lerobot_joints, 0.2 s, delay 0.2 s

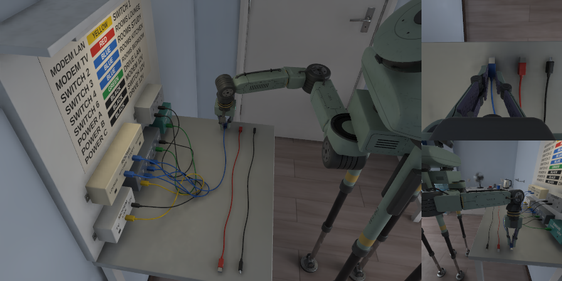R joints 85 98 -88 108 85 -95 114, 638 -305 38, 0 -26 -97, -100 2 0, 14. Torso joints 602. Base. Camera 530 758 894, 12 -74 -67, -99 -16 0
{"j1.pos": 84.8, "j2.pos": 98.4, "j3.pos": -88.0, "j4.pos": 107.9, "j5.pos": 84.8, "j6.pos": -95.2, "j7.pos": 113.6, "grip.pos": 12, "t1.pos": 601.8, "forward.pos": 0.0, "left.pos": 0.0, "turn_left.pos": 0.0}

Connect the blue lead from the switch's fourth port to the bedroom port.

{"j1.pos": 83.4, "j2.pos": 103.9, "j3.pos": -80.8, "j4.pos": 107.7, "j5.pos": 91.4, "j6.pos": -98.2, "j7.pos": 103.6, "grip.pos": 0, "t1.pos": 601.7, "forward.pos": 0.0, "left.pos": 0.0, "turn_left.pos": 0.0}
